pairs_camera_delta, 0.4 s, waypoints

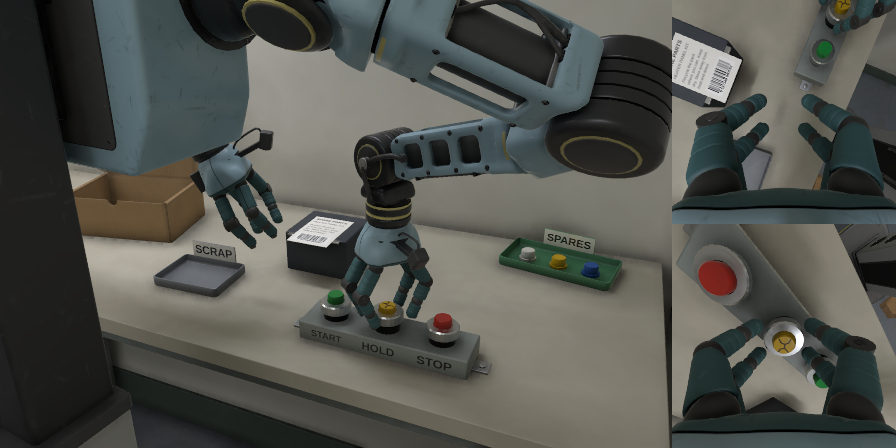R 72 118 837, 2 92 39, -91 18 -36, 42, tips 18 -29 130, 19 29 131, -19 29 131, -19 -29 131. L -112 5 910, 50 81 31, -7 39 -92, 35, tips 19 26 131, 19 -26 131, -19 -26 131, -19 25 131. Base. Camera 1277, -2 -92 -39

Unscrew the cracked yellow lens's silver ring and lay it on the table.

R: position x=+0 y=+0 z=+0 rotation rx=-0.4 ry=-14.6 rz=-6.1 grip=-13 thumb thumb_x=+0 thumb_y=+8 thumb_z=+0 index index_x=+0 index_y=-9 index_z=+0 middle middle_x=+0 middle_y=-8 middle_z=+0 ring ring_x=+0 ring_y=+9 ring_z=+0 | L: position x=+0 y=+0 z=+0 grip=+1 thumb thumb_x=+0 thumb_y=+0 thumb_z=-1 index index_x=+0 index_y=+0 index_z=+0 middle middle_x=+0 middle_y=+0 middle_z=+0 ring ring_x=+0 ring_y=+0 ring_z=+0 | base forward=+0 left=+0 turn_left=+0.0
